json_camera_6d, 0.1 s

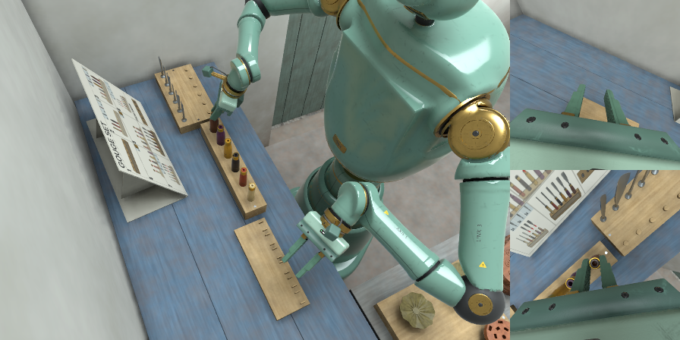R -125 -177 1186, -48 44 76, 6 -84 53, 18. L 90 218 871, -64 74 20, -65 -67 36, 36. Base. Camera 1814, 6 -52 -85
{"right": {"position": [-0.125, -0.177, 1.186], "rotation": [-0.876, -0.304, -0.375, 0.063, -0.843, 0.534], "gripper": 0.018}, "left": {"position": [0.090, 0.218, 0.871], "rotation": [-0.398, -0.096, -0.912, -0.653, -0.669, 0.355], "gripper": 0.036}, "base": [0.000, 0.000, 0.000]}

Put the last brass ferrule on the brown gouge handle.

{"right": {"position": [-0.126, -0.176, 1.187], "rotation": [-0.880, -0.299, -0.370, 0.064, -0.846, 0.530], "gripper": 0.033}, "left": {"position": [0.090, 0.218, 0.872], "rotation": [-0.398, -0.096, -0.912, -0.653, -0.669, 0.356], "gripper": 0.036}, "base": [0.000, 0.000, 0.000]}
